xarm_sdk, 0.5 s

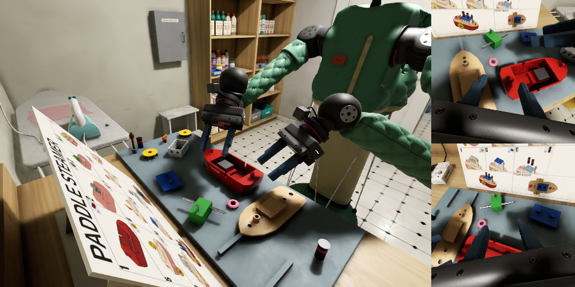R 949 58 1019, 63 39 -67, 53 -85 0, 52. L 865 173 992, 69 -33 -65, -43 -90 0, 59. Camera 1235 442 1300, -53 -70 -48, -80 60 1
right.set_servo_cartesian([949.3, 58.1, 1019.1, -179.9, -48.0, 31.7])
right.set_gripper_position(402)
left.set_servo_cartesian([865.0, 173.1, 992.2, 179.8, -49.8, -25.4])
left.set_gripper_position(456)

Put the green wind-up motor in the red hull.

right.set_servo_cartesian([1009.6, 120.6, 980.0, -180.1, -49.1, 28.8])
left.set_servo_cartesian([854.0, 218.3, 980.5, 179.8, -52.2, -5.1])
